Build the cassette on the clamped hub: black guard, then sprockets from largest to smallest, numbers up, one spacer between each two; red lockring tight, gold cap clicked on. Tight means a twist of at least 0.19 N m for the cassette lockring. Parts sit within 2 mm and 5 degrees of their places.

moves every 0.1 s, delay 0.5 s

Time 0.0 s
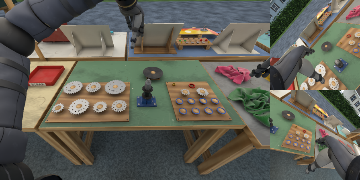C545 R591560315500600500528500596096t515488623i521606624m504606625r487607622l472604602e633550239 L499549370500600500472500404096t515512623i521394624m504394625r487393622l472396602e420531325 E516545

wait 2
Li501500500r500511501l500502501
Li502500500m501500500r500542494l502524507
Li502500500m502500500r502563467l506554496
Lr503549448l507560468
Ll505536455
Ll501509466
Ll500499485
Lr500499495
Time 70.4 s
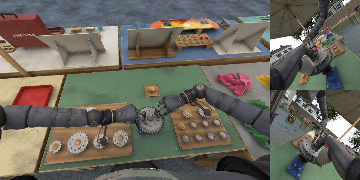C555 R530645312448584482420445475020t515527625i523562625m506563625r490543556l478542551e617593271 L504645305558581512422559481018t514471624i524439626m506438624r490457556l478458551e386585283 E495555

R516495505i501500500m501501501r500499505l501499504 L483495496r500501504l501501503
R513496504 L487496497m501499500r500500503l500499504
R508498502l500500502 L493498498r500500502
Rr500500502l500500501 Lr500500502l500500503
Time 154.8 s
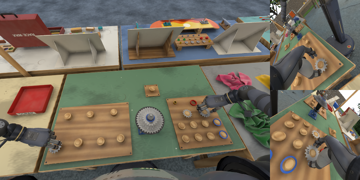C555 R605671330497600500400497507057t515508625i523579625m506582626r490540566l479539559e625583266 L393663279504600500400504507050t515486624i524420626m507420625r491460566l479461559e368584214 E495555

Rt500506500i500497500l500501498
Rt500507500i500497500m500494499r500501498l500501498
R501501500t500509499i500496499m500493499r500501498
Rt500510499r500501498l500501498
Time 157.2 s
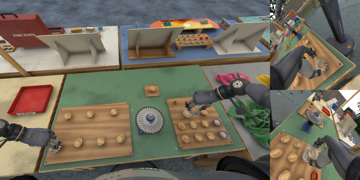C555 R574648322498600500400498509050t515515624i524579625m506582625r490543556l478542551e632568260 L393664279503600500400503507050t515486624i524420626m507420625r491460566l479461559e367584214 E495555

R454482489
R455485489500501500500
R456488490e483520525
R461493491500501500500
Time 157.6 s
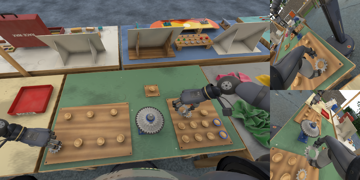C555 R553638317498600500401498511050t515515624i524579625m506582625r490543556l478542551e630570263 L393664279503600500400503507050t515486624i524420626m507420625r491460566l479461559e367584214 E495555

R466497492
R473500493
R480502495
R488507496
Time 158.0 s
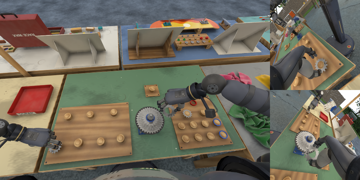C555 R531630312498600500401498513050t515515624i524579625m506582625r490543556l478542551e624579272 L393663279503600500400503507050t515486624i524420626m507420625r491460566l479461559e367584214 E495555

R495512498
R498513500
R500511500
R500507499
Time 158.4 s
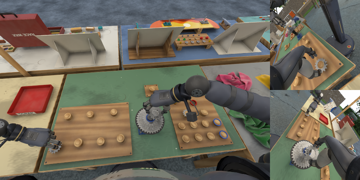C555 R518630309499600500401499514050t515515624i524579625m506582625r490543556l478542551e617587279 L393663279503600500400503507050t515486624i524420626m507420625r491460566l479461559e367583214 E495555

hold
R500500500
hold
hold
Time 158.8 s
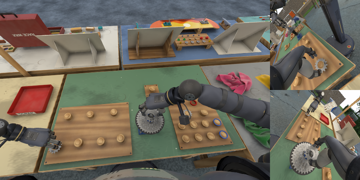C555 R517635309498600500401498513050t515515624i524579625m506582625r490543556l478542551e615589279 L393663279503600500400503507050t515486624i524420626m507420625r491460566l479461559e367583214 E495555

hold
R500501500499501499500
R500502501498501499500
R500503501498500500500
R500504500
R500505499
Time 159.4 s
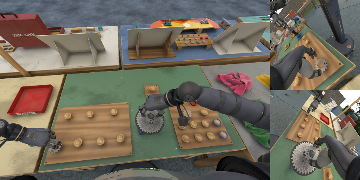C555 R517636308499600500401499514050t515515624i524579625m506582625r490543556l478542551e615590279 L393663279503600500400503507050t515486624i524420626m507420625r491460566l479461559e367584214 E495555

R500504500
R500503500
R500504500
R500504500
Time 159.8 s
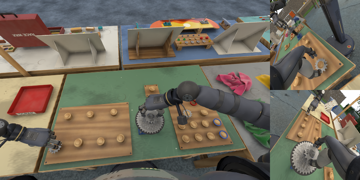C555 R517637309499600498401499514050t515515624i524579625m506582625r490543556l478542551e615590279 L393663279504600500400504507050t515486624i524420626m507420625r491460566l479461559e367584214 E495555

R500503500
R500503500
hold
R500502500t501512499i499495500m500492499
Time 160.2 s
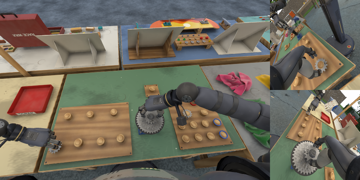C555 R517639309499600498401499514050t515515624i524579625m506582625r490543556l478542551e615591279 L393663279504600500400503507050t515486624i524420626m507420625r491460566l479461559e367584214 E495555

R500502500t501511499m500493499
Rt500507499i500498499m500495499r500499502l500499501
Rt500501500i500502500m500499500r500498506l500499503
Rt500495500i500505500m500502500r500499506l501497506
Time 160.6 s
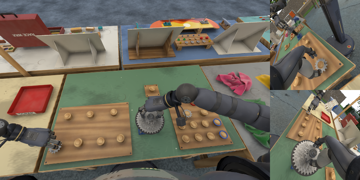C555 R517640309499600498401499514050t515515624i524579625m506582625r490543556l478542551e614591278 L393663279503600500400503507050t515486624i524420626m507420625r491460566l479461559e367584214 E495555

Rr500499507l501498507
Rt500495500
Rt500498500r500499503
hold
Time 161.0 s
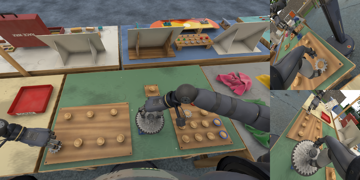C555 R517641309499600498401499514051t515515624i524580626m506582625r490541560l478540553e614591278 L393663279504600500400503507050t515486624i524420626m507420625r491460566l479461559e367584214 E495555

hold
hold
hold
R500495500
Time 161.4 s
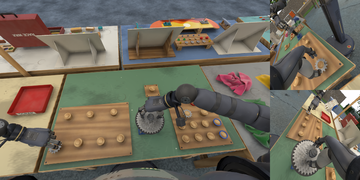C555 R517641309499600498401499514059t515510624i524583626m506584625r490540566l479539559e614591278 L393663279504600500400503507050t515486624i524420626m507420625r491460566l479461559e367584214 E495555

R500489499
R500484499
R500481500
R500482500
R501486500
R501492500
R500497500
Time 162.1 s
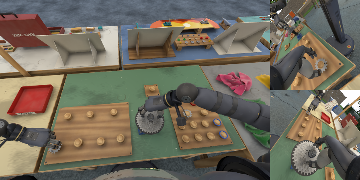C555 R517637308499600498401499514059t515510624i524583626m506584625r490540566l479539559e615590279 L393663279504600500400503507050t515486624i524420626m507420625r491460566l479461559e367584214 E495555

hold
hold
hold
Rt500498500i499504500m500495498
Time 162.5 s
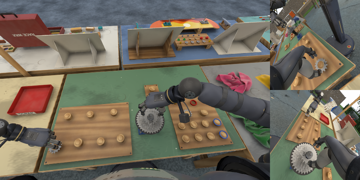C555 R517630308499600498401499514059t515510624i524583626m506584625r490540566l479539559e615588280 L393663279504600500400504507050t515486624i524420626m507420625r491460566l479461559e367584214 E495555

Rt500491501i497511501m499481489
Rt500484500i495516500m499464469
Rt500482498i494514498m500468461
Rt500487498i495510497m501483465
Rm501496481
Rm501499492
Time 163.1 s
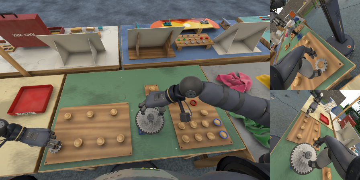C555 R517630308499600498401499514060t515509625i523586626m506580624r490540566l479539559e615588281 L393663279504600500400503507050t515486624i524420626m507420625r491460566l479461559e367584214 E495555

Rm500500497
hold
hold
hold
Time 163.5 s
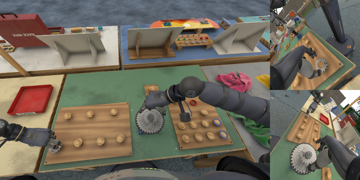C555 R517630308499600498401499514070t515489623i516604624m506544579r490540566l479539559e615588281 L393663279504600500400503507050t515486624i524420626m507420625r491460566l479461559e367584214 E495555

R511500501499501500500t500511502i499488502
R523500502499503501500t500516501i499482497
R535501502498504501500t500515498i500484495
R543503502497505501500t500511493i501487485
R548507502497506502500t500511486i500495493
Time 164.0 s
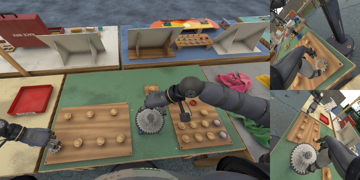C555 R517630308499600498401499514071t515488623i516605624m506544574r490540566l479539559e615588281 L393663279504600500400504507050t515486624i524420626m507420625r491460566l479461559e367584214 E495555

R549511503497506502500t501509486i500497493
R549515503497506501500t500504491i500498494
R548517503497506501500t499501500i500497498
R547518503497506502500t500504500i501494498m500500498r500500499l500501499
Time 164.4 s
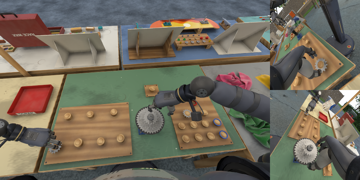C555 R533631309497600494402498521039t515508620i516581614m506544574r490540566l479539559e625579271 L393663279504600500400504507050t515486624i524420626m507420625r491460566l479461559e367584214 E495555

R547520503497506501500t500501498i500500499m501500500r500500501l500501500
R547521502497506501500i500501498m500500501l500500501
R547520502497506501500m500500501
R547520503497506501500
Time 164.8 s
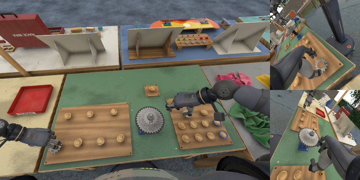C555 R555638311494599490405497530032t515515610i516578609m506544574r490540566l479539559e633565258 L393663279504600500400504507050t515486624i524420626m507420625r491460566l479461559e367584214 E495555

R547521503497506501500
R547521502498506501500
R547520502498506501500
R547520502497506501500
